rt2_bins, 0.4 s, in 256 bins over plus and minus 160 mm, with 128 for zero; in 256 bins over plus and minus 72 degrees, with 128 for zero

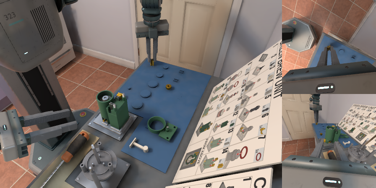R 435 -190 99, 39 86 -34, 91 -42 0, 46. L 466 272 36, 0 -1 -100, 81 58 0, 13. Camera 808 -386 538, -38 61 -70, 87 49 -4

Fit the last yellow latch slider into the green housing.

0 128 128 128 128 128 128 164 131 107 158 128 128 112 254
